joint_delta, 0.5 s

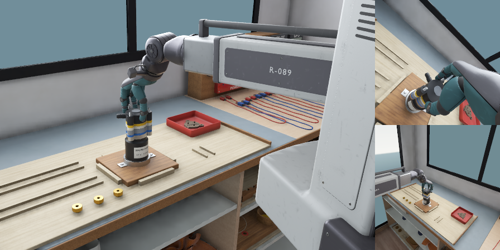R joints -29 87 74 -4 -51 6, 626 330 180, 0 -1 -100, 91 41 0, 63, tips 16 8 123, 21 82 123, 3 91 123, -12 78 119, -28 80 107. Torso joints 710. Base. Camera -399 533 572, 87 -31 -38, -32 -95 3

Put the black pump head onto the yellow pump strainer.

R500509499501492496506t500495500i500505500m501504500r500505500l500504499 B500500500
